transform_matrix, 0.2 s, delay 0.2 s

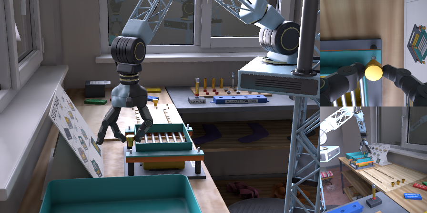R 413 661 151, 0 0 -100, 92 40 -1, 24, tips 0 -25 175, 30 95 176, 0 22 177, -30 95 176. Base. Camera -197 1828 627, 38 -88 -28, -92 -40 0
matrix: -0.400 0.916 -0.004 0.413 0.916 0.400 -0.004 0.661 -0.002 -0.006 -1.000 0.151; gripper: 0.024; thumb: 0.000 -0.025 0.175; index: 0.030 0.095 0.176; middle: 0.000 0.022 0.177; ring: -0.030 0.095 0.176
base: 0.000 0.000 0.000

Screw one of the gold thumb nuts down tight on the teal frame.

matrix: -0.400 0.916 0.011 0.414 0.916 0.400 0.000 0.659 -0.004 0.010 -1.000 0.145; gripper: 0.009; thumb: 0.000 -0.013 0.171; index: 0.030 0.094 0.176; middle: 0.000 0.004 0.170; ring: -0.030 0.095 0.177
